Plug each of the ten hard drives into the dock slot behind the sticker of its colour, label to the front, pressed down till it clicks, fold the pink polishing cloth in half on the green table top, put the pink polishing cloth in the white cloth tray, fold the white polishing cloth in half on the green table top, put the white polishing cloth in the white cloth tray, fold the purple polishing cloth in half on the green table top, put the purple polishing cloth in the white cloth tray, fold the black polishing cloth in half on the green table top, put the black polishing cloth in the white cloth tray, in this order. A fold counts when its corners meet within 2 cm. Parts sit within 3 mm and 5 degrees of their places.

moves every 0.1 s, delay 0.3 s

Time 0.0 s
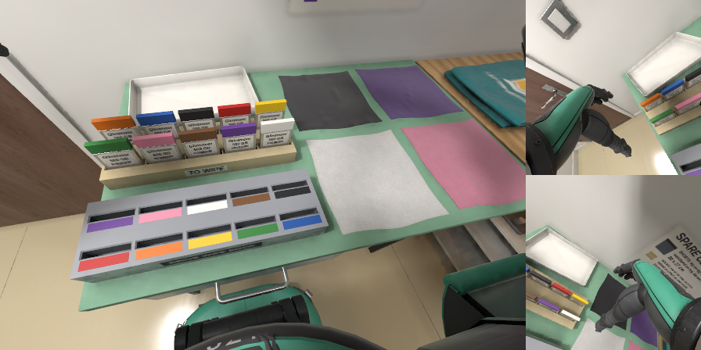C558 R514523339500600500478500598096t515488623i521606624m504606625r487607622l472604602e587524302 L417544308501600499521499402096t515512623i521394624m504394625r487393622l472396602e386558241 E487546

hold
B498498500
B492493500
L501499499 B484487500
B477480500
B470474500
B464469501
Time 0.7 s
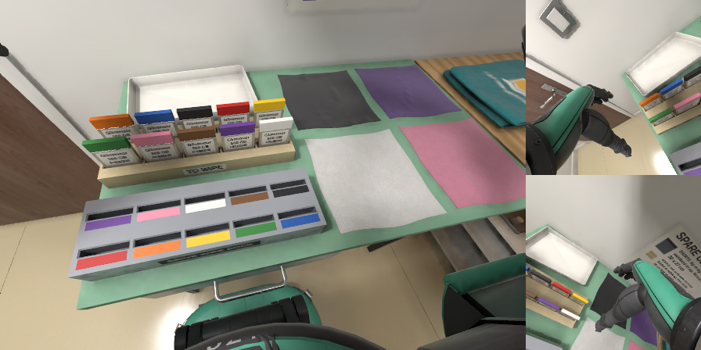C559 R514523339500600499478501598096t515488623i521606624m504606625r487607622l472604602e588524301 L417544308501600499521499402096t515512623i521394624m504394625r487393622l472396602e387558240 E487546

B459466501
B457463500
B455462500
R501499499 B455462500
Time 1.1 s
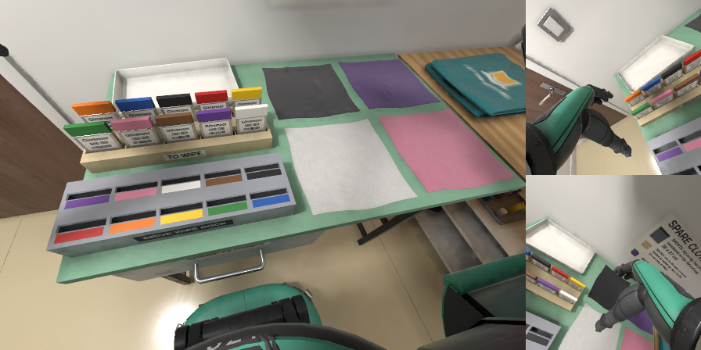C558 R514523339500600500478500598096t515488623i521606624m504606625r487607622l472604602e587524301 L417544308501600499521499402096t515512623i521394624m504394625r487393622l472396602e387558241 E487546

B456463500
B459465500
B464469501
B470475501
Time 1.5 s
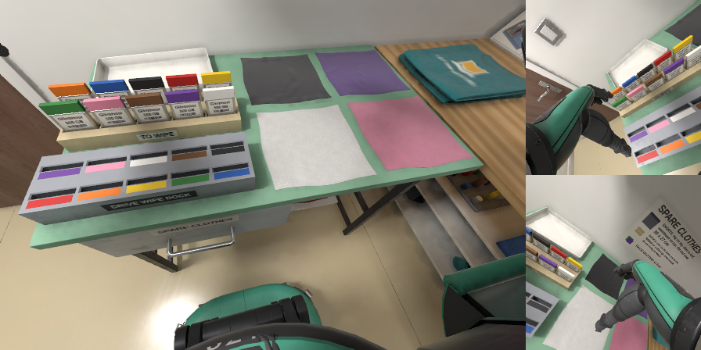C558 R514523339500600500479500598096t515488623i521606624m504606625r487607622l472604602e584524304 L417544309501600500521499402096t515512623i521394624m504394625r487393622l472396602e384558243 E487546

B477480500
B484487500
B492493500
hold
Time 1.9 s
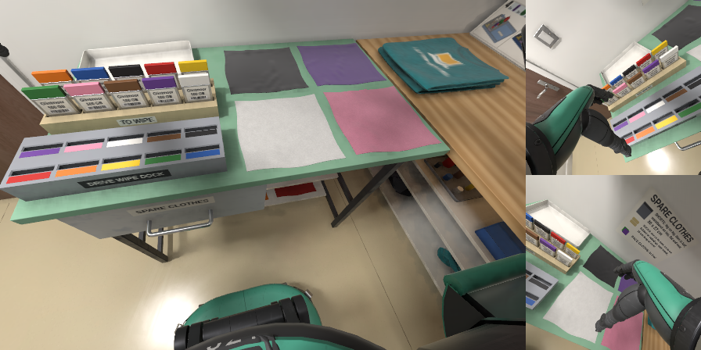C558 R514523339500600500479500598096t515488623i521606624m504606625r487607622l472604602e586525302 L417543309501600500521500402096t515512623i521394624m504394625r487393622l472396602e386558242 E487546

hold
hold
hold
hold
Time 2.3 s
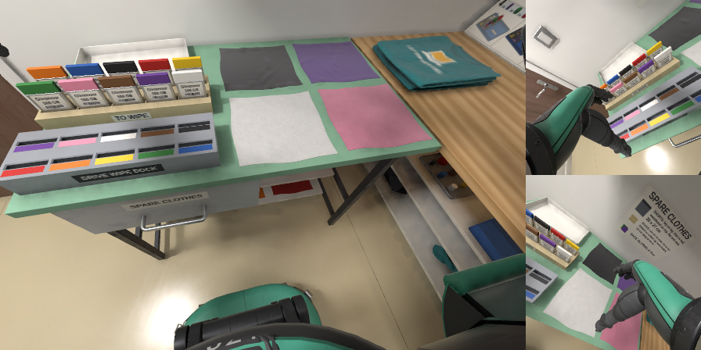C558 R514523339500600500478500598096t515488623i521606624m504606625r487607622l472604602e587524301 L417544308501600499521499402096t515512623i521394624m504394625r487393622l472396602e387558241 E487546

hold
hold
E501500
E514493
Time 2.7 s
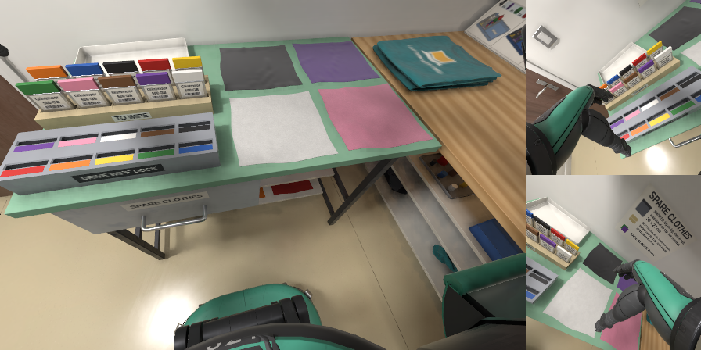C558 R514523339500600500478500598096t515488623i521606624m504606625r487607622l472604602e587524302 L417544308501600499521499402096t515512623i521394624m504394625r487393622l472396602e386558241 E487546

E542480
E575464
E601452
E609448
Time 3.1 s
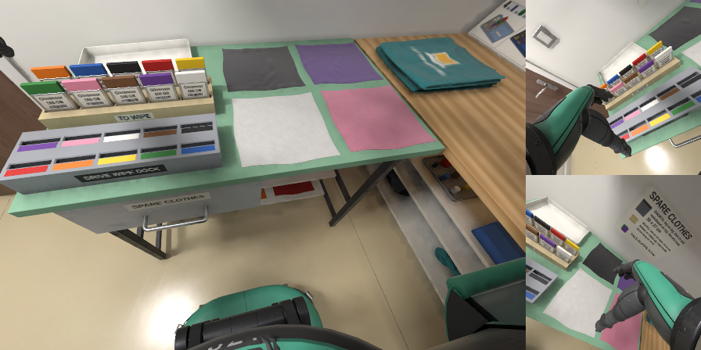C557 R519523338500600500483500599096t515488623i521606624m504606625r487607622l472604602e590525297 L421544312501600499516499401096t515512623i521394624m504394625r487393622l472396602e387558247 E489545

E595454
E564469
hold
hold
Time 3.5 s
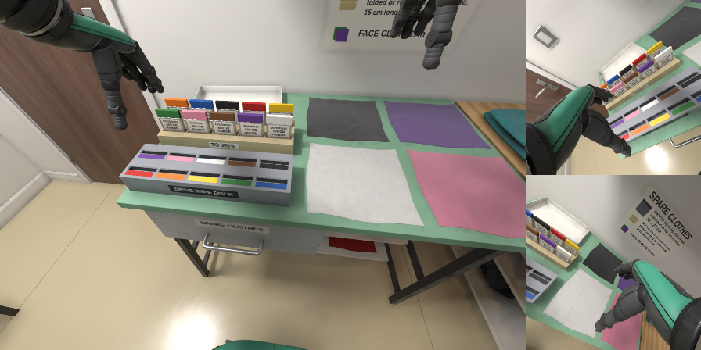C546 R561527320500600500524500597096t515488623i521606624m504606625r487607622l472604602e610529254 L461548335501600499476499403096t515512623i521394624m504394625r487393622l472396602e404563288 E513533

hold
hold
hold
hold
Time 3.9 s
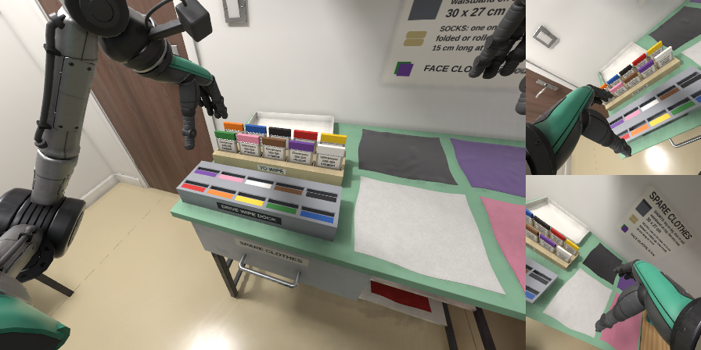C542 R572529312500600500535500594096t515488623i521606624m504606625r487607622l472604602e613531241 L474550338500600499465499406096t515512623i521394624m504394625r487393622l472396602e412564298 E520530

L504501503t500498501i500502501m500502500r500502500l500501501
L510503506t500493501i500507501m500508500r500508500l500505503e501494503
L519505512t500489501i500511501m500512500r500512500l500508504e500488505
L526507517t500487500i500513500m500512500r500512500l501508504e502484508
L532510521t500488500i500511500m500512500r500512500l501508504e508484510
L536512524t500488500i500511500m500512500r500512500l500508503e517490513
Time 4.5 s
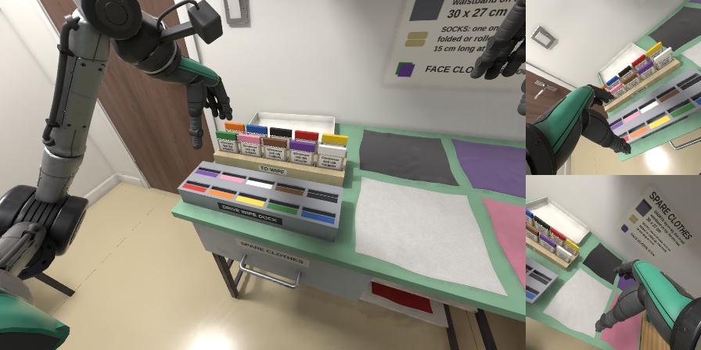C542 R572529312500600500535500594096t515488623i521606624m504606625r487607622l472604602e613531241 L478551341500600499465499406088t515505624i521402626m504402625r487401622l472401605e412562300 E520530

L539512525t500486500i500512500m500512500r500512500l500510502
L540513525t500487500i500511500m500512500r500512500l500512501
L539512525502501500500t500489500i500512500m500512500r500512500l500512500
L539511525t500492500i500505500m500505500r500505500l500510500
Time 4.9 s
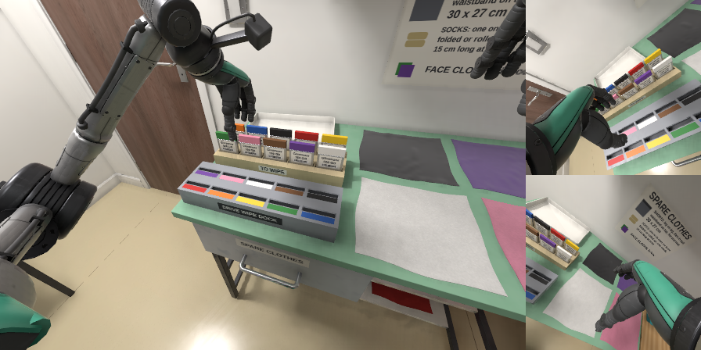C542 R572529312500600500535500594096t515488623i521606624m504606625r487607622l472604602e613531241 L492556350500600498465498406056t515489624i521418626m504417625r488417622l472412609e419557305 E520530

L539511525t500498500i500505500m500505500r500505500l500504500
L539512525t500498500l500503500
L538515524t500497499i500504499r500502500l500502500
L536519522t500499500i500501500l500501500
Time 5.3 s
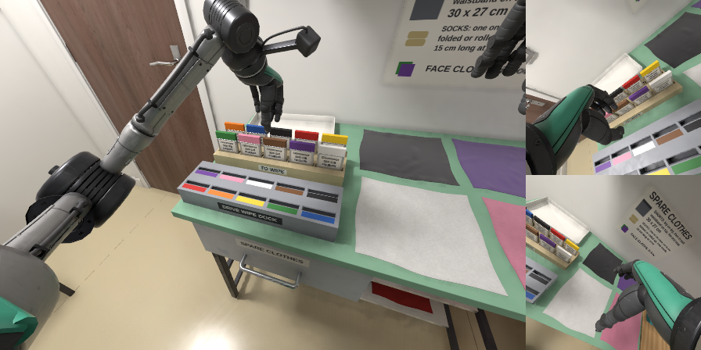C542 R572529312500600500535500594096t515488623i521606624m504606625r487607622l472604602e613531241 L509561360499600499464499407035t515478624i521428626m504428625r488427622l472425609e434557309 E520530

L528524518l500501500
L519528512
L510524506
L504517502
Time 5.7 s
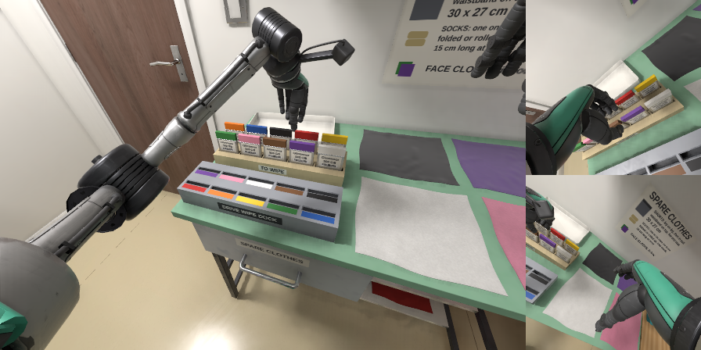C542 R572529312500600500535500594096t515488623i521606624m504606625r487607622l472604602e612531241 L524570369499600499464499407031t515477624i521430626m504430625r488429622l472427609e446557311 E520530

L501508500
hold
hold
hold
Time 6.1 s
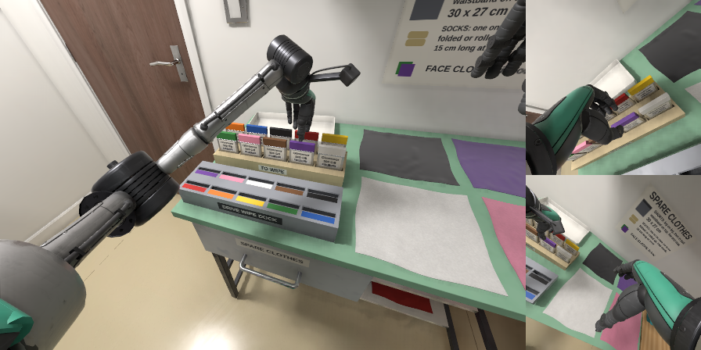C542 R572529312500600500535500594096t515488623i521606624m504606625r487607622l472604602e613531241 L526576370500600500464499407032t515477624i521430626m504430625r488429622l472427609e448560310 E520530

hold
L500502500
L500506500
L501511500
L501515500
L501518500500501500500
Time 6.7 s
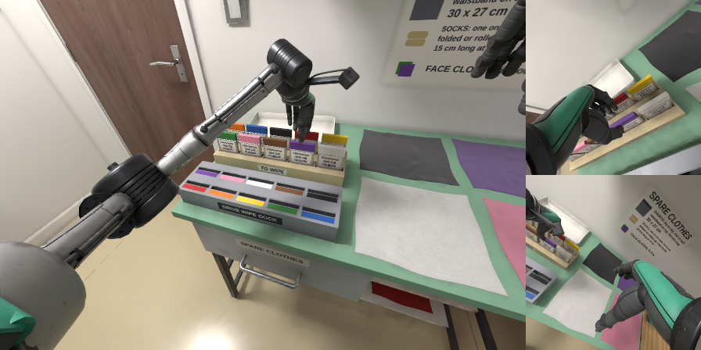C542 R572529312500600500535500594096t515488623i521606624m504606625r487607622l472604602e613531241 L526578370500600500464500407032t515477624i521430626m504430625r488429622l472427609e447561310 E520530

L501518499
L500513499
L500508500
L500503500
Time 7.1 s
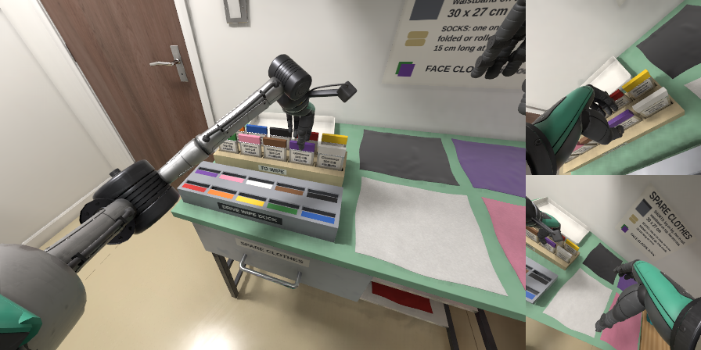C542 R572529312500600500535500594096t515488623i521606624m504606625r487607622l472604602e613531241 L526584370500600500463500407032t515477624i521430626m504430625r488429622l472427609e447564309 E520530

hold
hold
Lt500497500i500503500m500503500r500503500l500503500
Lt500495500i500506500m500505500r500505500l500505500
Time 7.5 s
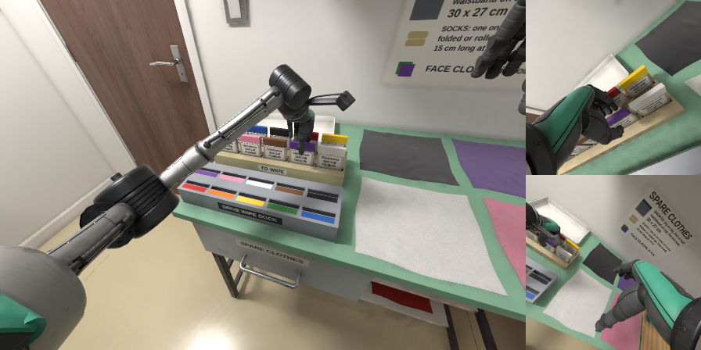C542 R572529312500600500535500594096t515488623i521606624m504606625r487607622l472604602e613531241 L526586370500600500463500407032t515477624i521430626m504430625r488429622l472427609e446565308 E520530

Lt500495500i500506500m500505500r500505500l500505500
Lt500496500i500506500m500505500r500505500l500505500
Lt500496500i500506500m500505500r500505500l500506500
Lt500496500i500506500m500505500r500505500l500506500
Lt500496500i500506500m500505500r500505500l500506500
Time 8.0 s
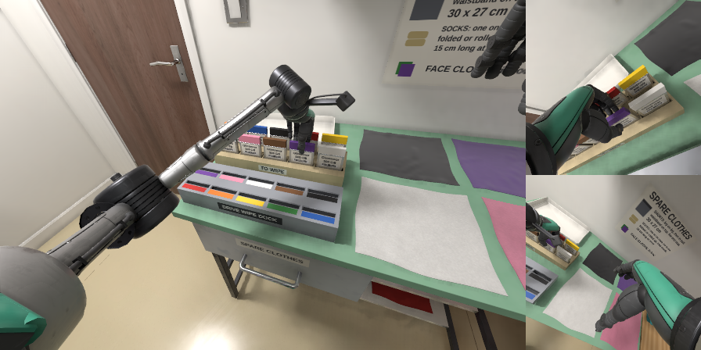C542 R572529312500600500535500594096t515488623i521606624m504606625r487607622l472604602e613531241 L526586370500600500463500407021t515472624i521436626m504435625r488435622l472433609e446565308 E520530

Lt500496500i500506500m500505500r500505500l501506500
Lt500496500i500507500m500505500r500505500l501506500
Lt499500500i500502499m500505500r500505500l500506500
L500500500i500501499m500506500r500506500
